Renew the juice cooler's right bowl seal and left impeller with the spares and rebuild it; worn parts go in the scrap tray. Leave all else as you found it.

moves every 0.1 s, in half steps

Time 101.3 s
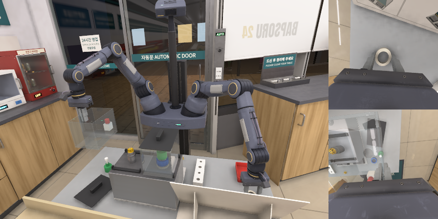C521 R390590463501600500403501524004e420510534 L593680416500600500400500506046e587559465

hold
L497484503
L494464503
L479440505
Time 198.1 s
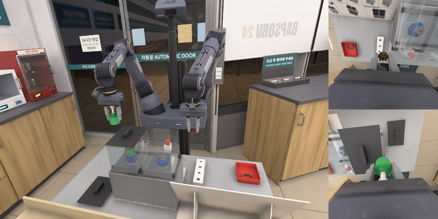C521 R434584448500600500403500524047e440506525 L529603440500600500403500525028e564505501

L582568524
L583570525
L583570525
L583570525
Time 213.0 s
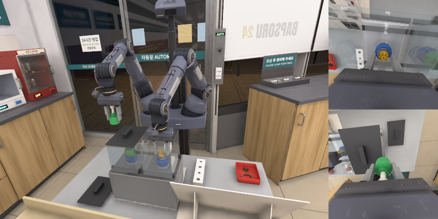C521 R434584448500600500403500524047e440506526 L489623429500600500403500524044e523521488

L500482503
L500464503
L504434504
R502498504 L509410502
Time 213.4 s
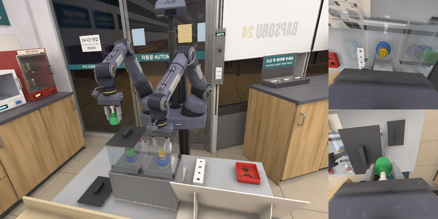C521 R434584448500600500403500524047e440506526 L489615429500600500403500524044e525518490

R504486501 L516400504
R508476500 L521406506
R524476495 L523426508
R543484488 L529448510
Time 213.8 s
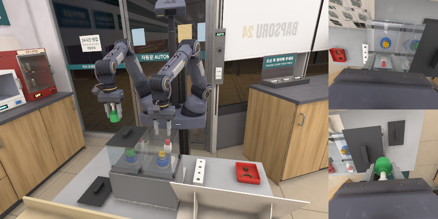C521 R436580447500600500403500524047e441506526 L492596430500600500403500525044e531511496

R568496479499500501500 L547470511
R589506471 L569486514
R602512466 L591494519
R605516466 L604494523
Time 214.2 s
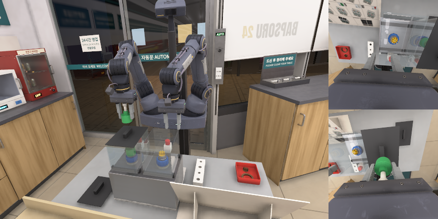C521 R453581441499600500403499524047e449508520 L506591432500600500403500524044e540506500

R601520468 L609492524
R596524469499500499500 L606492521
R589526471 L606492521501502499500e546490521
R582530473 L607494523e543492521
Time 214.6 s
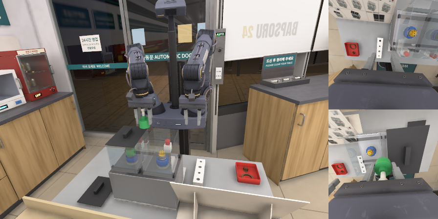C521 R473586434500600500403500524047e459514512 L528590437499600500403499525044e554502507

R566538479 L597494522
R549548485 L581494518
R536566490 L554496515
R528584493 L533498509
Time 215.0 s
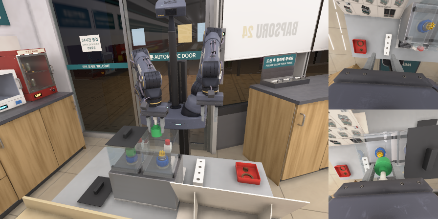C521 R485596430500600500403500524047e466520506 L546589440499600500403499525044e563500513

R518588495 L514500505
R510578498 L504500504
R504556501
R500532503
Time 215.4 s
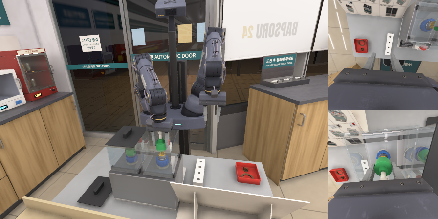C521 R488612429500600500403500524047e469526501 L548589441500600500403500525044e564500513

R499514504
R499504504
hold
hold
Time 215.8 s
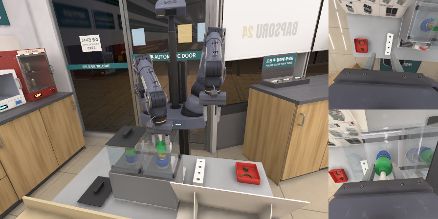C521 R488614429500600499403500524047e469526501 L548589441500600500403500525044e564500513

hold
hold
hold
hold
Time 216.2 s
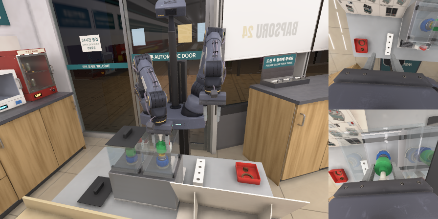C521 R488614429500600499403500524047e469526501 L548589441500600500403500525044e564500513

hold
R497500503
hold
hold
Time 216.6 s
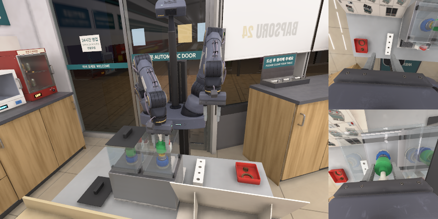C521 R488614429500600499403500524047e469526501 L548589441500600500403500525044e564500513

hold
R499510504
R499522504
R497528503
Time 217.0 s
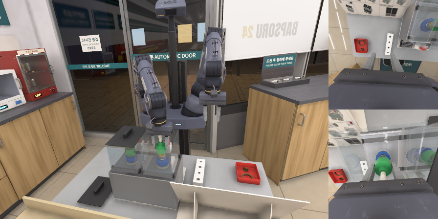C521 R488616429500600499403500524047e469527500 L548589441500600500403500525044e564500513

R499528501
R500528503
R502526504
R499524504
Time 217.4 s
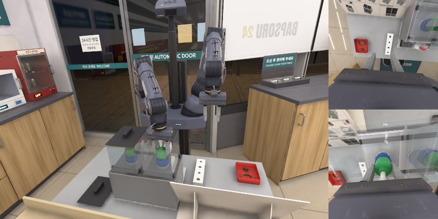C521 R488622429500600499403500524047e469529499 L548589441500600500403500525044e564500513

R499522504
R497524503
R497530503 L499500501
hold
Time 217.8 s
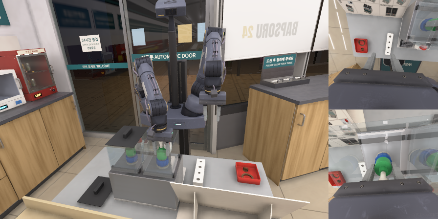C521 R488623429500600499403500524047e469530498 L548588441500600500403500525044e564500513

R497530503
hold
hold
R497522503
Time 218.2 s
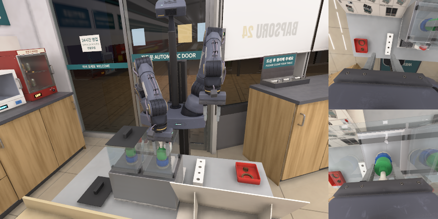C521 R488623429500600499403500524047e469530498 L548588441500600500403500525044e564500513

R497514503
R497508503
R497502503500500500517
R497500503
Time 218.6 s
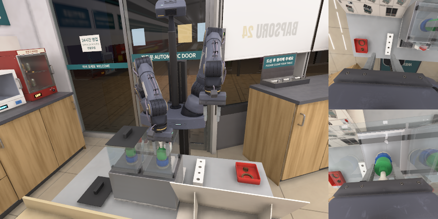C521 R488623429500600499403500524047e469530498 L548589440500600500403500525044e564500513

hold
hold
hold
hold
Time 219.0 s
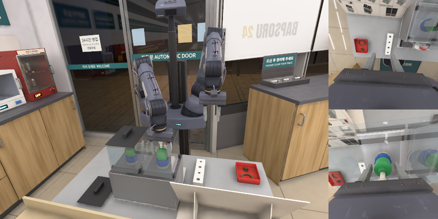C521 R488623429500600499403500524064e469530498 L548588441500600500403500525044e564500513

R500498503
R500484503
R499462504
R499432504500500500500
